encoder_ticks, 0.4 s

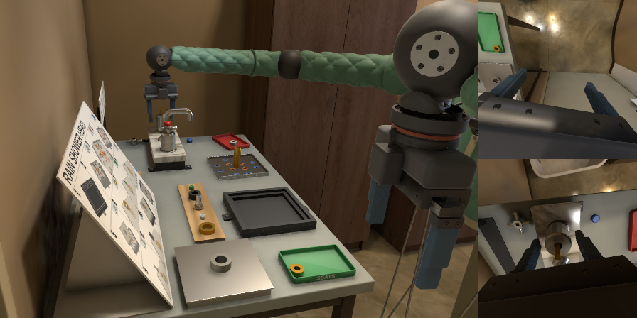R joints 83 52 -79 72 84 -94 -89, 920 -516 99, 0 0 -100, -95 -32 0, 66. L joints 96 83 -79 125 -80 104 -136, 560 468 252, 0 0 -100, 0 100 0, 110. Torso joints 622. Base. Camera 784 811 493, -10 -92 -38, -99 9 5
2993,2641,1149,2868,3005,982,1035,66,3145,2988,1149,3468,1143,3226,495,110,622,0,0,2048

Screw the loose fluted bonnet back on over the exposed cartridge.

2990,2641,1152,2870,3003,982,935,30,3144,2988,1148,3468,1142,3225,495,110,623,0,0,2048
